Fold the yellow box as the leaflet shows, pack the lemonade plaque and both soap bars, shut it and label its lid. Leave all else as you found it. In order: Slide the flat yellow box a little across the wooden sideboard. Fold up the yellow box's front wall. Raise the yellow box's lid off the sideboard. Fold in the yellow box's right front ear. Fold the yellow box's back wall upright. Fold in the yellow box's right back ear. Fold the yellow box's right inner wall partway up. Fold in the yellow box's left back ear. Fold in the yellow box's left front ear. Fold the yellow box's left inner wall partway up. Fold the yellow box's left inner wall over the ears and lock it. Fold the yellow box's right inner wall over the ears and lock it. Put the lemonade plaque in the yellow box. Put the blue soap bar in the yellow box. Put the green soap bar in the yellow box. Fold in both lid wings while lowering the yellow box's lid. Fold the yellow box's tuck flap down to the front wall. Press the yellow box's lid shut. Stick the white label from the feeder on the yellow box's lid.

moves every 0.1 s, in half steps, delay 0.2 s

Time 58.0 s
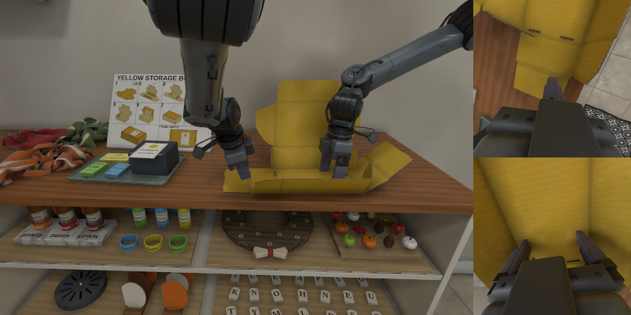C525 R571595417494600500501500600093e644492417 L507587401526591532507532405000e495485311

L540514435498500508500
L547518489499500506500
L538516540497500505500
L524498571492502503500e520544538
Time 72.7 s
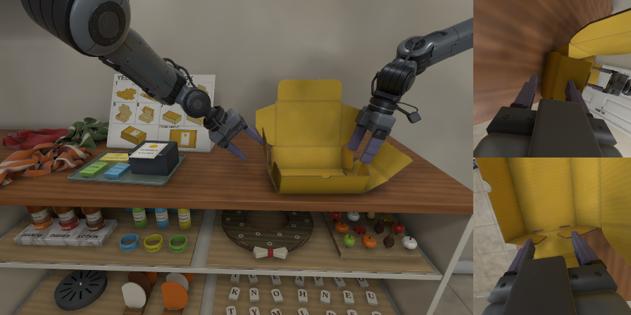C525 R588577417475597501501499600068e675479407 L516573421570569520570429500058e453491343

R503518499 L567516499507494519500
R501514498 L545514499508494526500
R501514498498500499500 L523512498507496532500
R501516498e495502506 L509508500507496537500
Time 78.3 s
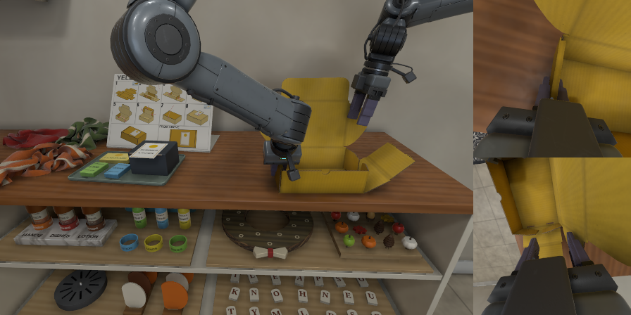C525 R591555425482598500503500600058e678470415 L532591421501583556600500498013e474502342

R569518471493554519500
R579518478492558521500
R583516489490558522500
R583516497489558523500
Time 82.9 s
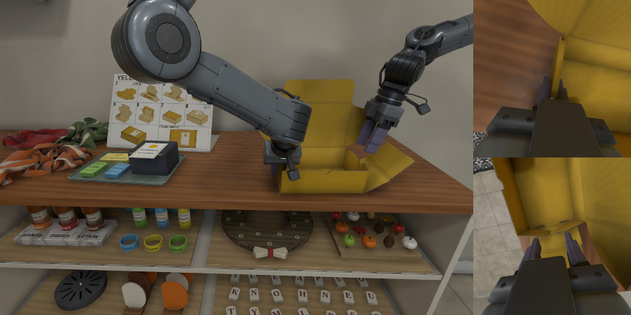C525 R591571416476597501503500600050e680477405 L532591421501583555600500498013e475501342

Re498496508
hold
hold
hold
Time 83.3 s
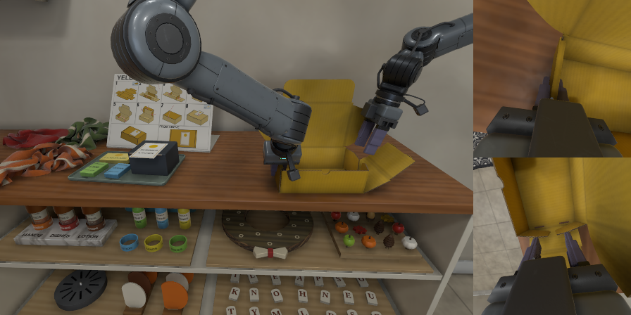C525 R592571417476597501502500600050e679476406 L532591421501583555600500498013e475501342

R499520497
R498540499498502499500
R498542499
R500530500
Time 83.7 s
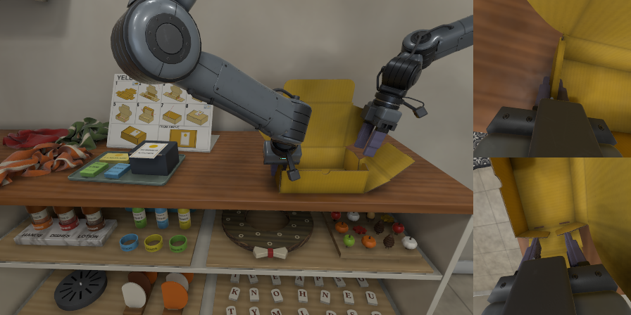C525 R591576416476597500503500600050e678478405 L532591421501583555600500498013e475501342

R501516498
hold
hold
hold
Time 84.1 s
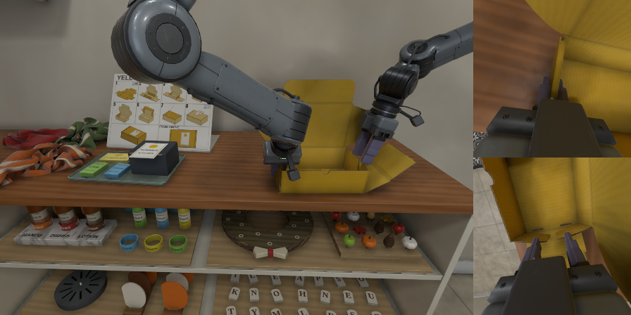C525 R591579416476597501503500600049e677479405 L532591421501583555600500498013e475501342

R494512499500500500486 L496514498500498500519
R487514498 L496508498501498503500
R483512499 L496504500501498507500
R483512499 L494498499501498512500
R489514499 L496492500501498516500
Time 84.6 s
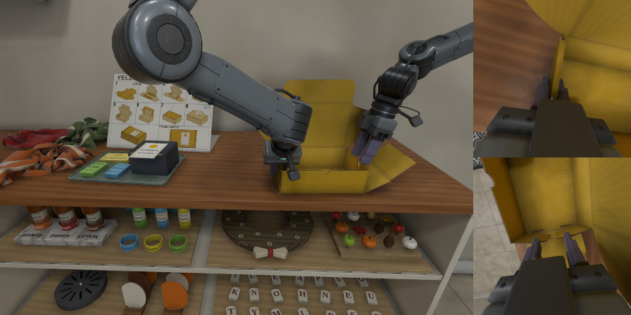C525 R589579416475597501503500600048e676480405 L531591421499583555600502499031e475502342

R496512500 L496492498501500521500e532512511
L498494499500500522500
L496496500499500520500
L498498499
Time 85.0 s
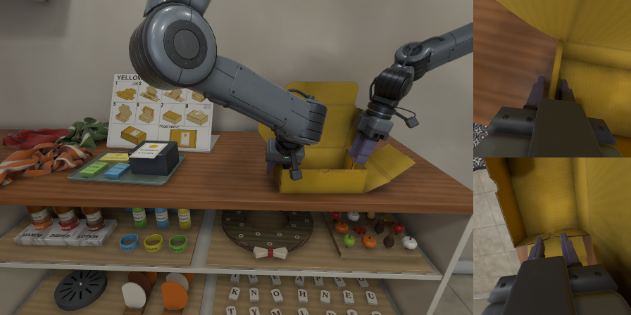C525 R588580416475597501503500600034e675481406 L530590421487582556599517499032e481504343

R500510500
R500512500
R501516498
hold
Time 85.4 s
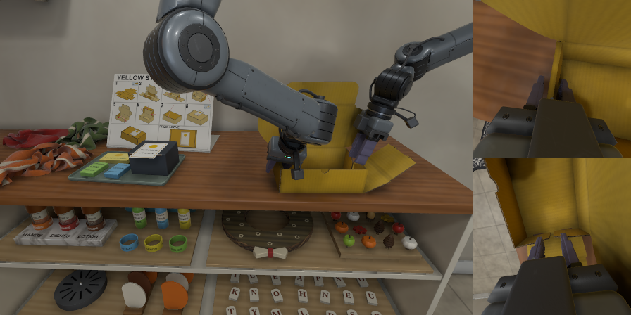C525 R588580417475597501503500600034e675481406 L530589421483581556598521499032e484505343

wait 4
L501502498
hold
hold
L500500500
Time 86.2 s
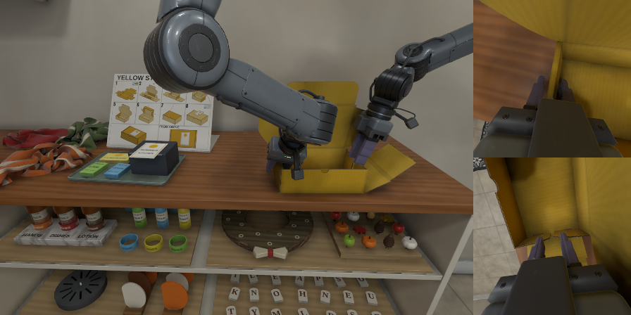C525 R588580417475597501503500600034e675481406 L530589421484581556598521499032e484505343

hold
R503514499 L498500499500500500476
L498500499
hold
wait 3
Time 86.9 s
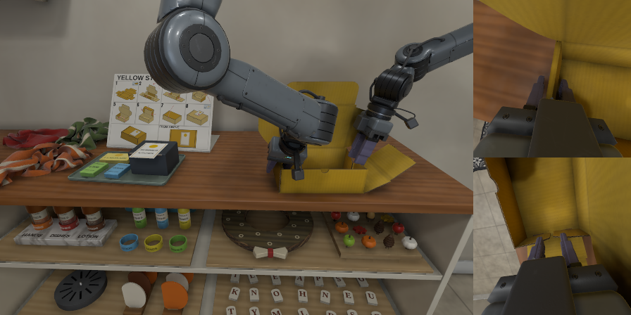C525 R588580417475597501503500600033e675481406 L530589421484581556598521499024e484505343

L498506499
L496512498500496509500
L496516500
L496518500
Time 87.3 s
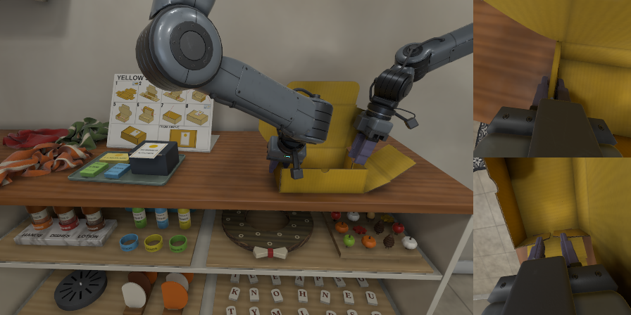C525 R587580417475597501503500600034e675481405 L531589421488582556599516498018e481504343

L496520500
hold
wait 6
L497520501499496511506
L497522501500496509500
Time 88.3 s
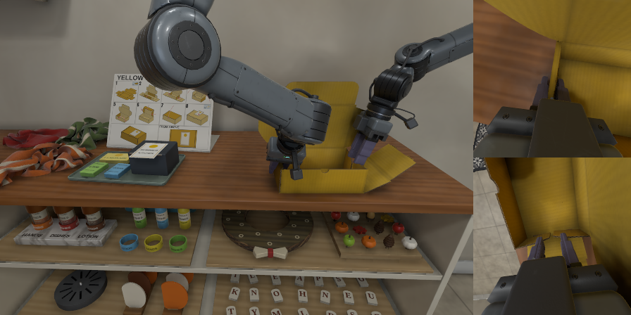C525 R587580417475597501503500600034e675481405 L531589420488582556599516498018e481504343

L497524501
L497526501
L498522499500498509506
L498522499
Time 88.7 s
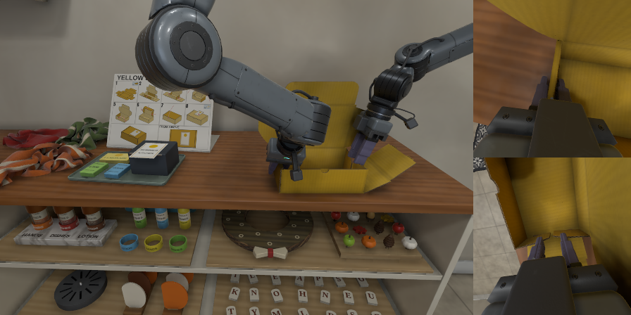C525 R587580417475597501503500600034e675481405 L530590421488582556599516498020e482504343

L498522499
L498524499
L498524499
L500524500502498505506
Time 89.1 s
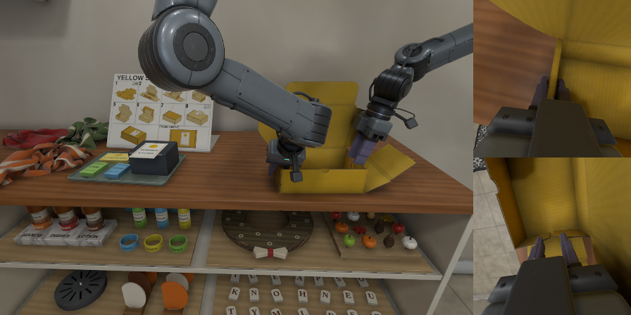C525 R587580417475597501503500600034e675481405 L530591421487582555599517498021e483504343

hold
hold
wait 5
L500522500
L500526500503498504500
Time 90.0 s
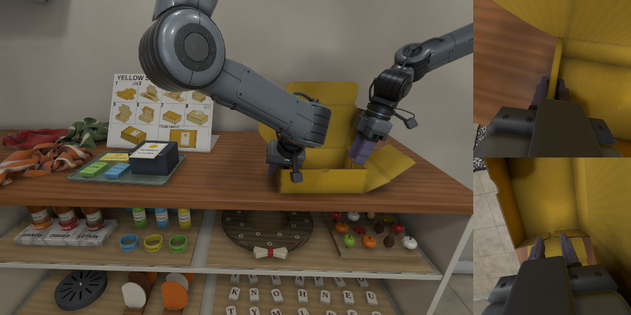C525 R587580417475597501503500600034e675481405 L530592421487583555599516498021e483504343

L500528500
L500528500
hold
hold
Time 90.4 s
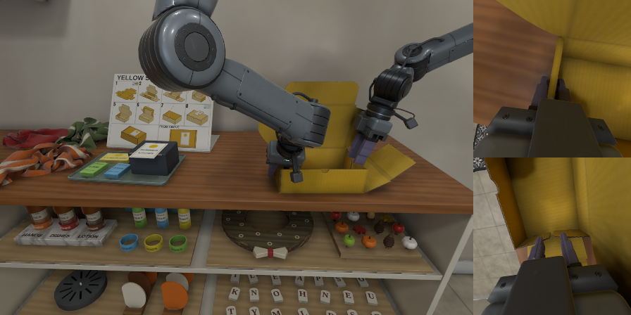C525 R587580417475597501503500600034e675481405 L530592420487583554599516499021e483504343

hold
hold
hold
hold
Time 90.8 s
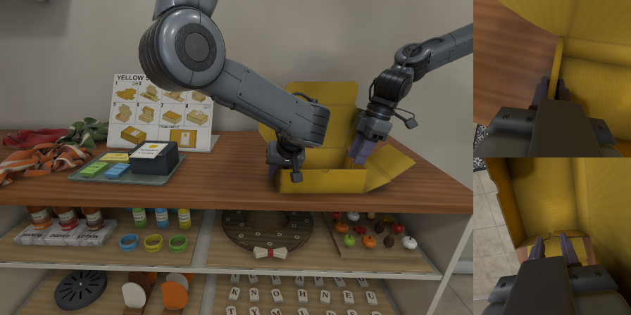C525 R587580417475597501503500600034e675481405 L530592420487583554599516499021e483504343

hold
R505492498499500497524 L502524501505500498490
R505468498 L504522502506500492500
R503440499 L504520502506502487500
R502422505499500497500e509472524 L504518502507502486500
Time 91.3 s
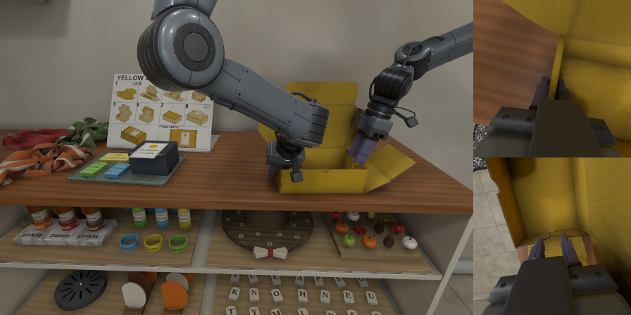C525 R587577416475597501503500600035e676480406 L531593420490584553599512500020e481504343

R491418533500500491500e478476556 L501518503510502489491
R479424563500500487500e447480579 L501518503510502489500
R483442578501500489500
R495462580 L501518503
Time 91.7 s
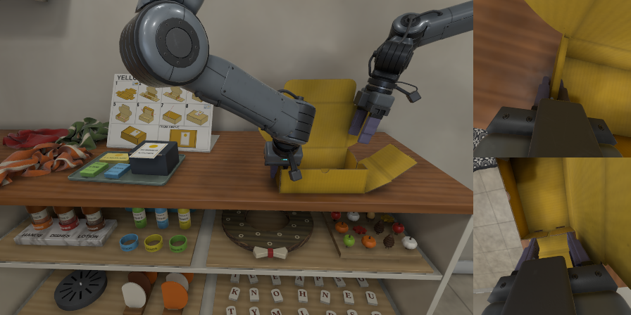C525 R585560423480598501503500600057e672475416 L531593420500585552600500500014e476502342

R504484575499500497500
R504500566
R507508541 L499518502509502500500
R509506513
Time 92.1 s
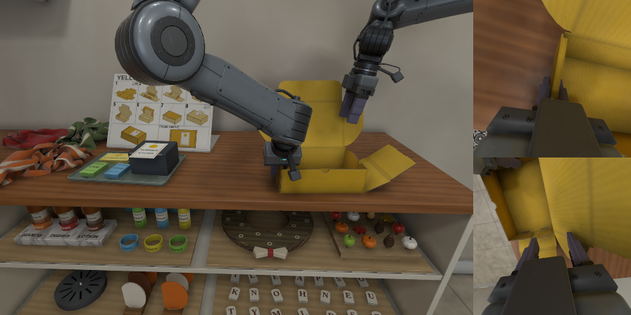C525 R585556439483598500503501600057e668472423 L532593420500585552600500500013e476502342

R516498472
R518490438
R528494418
R537502418500502500500
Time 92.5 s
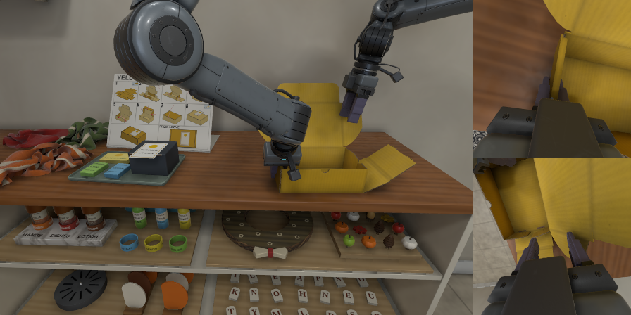C525 R587555437483599500503500600058e669471422 L532593420500585552600500500013e475502342

R543510438498514504500
R543512465498528510500
R556516476495544515500
R570520474493554519500
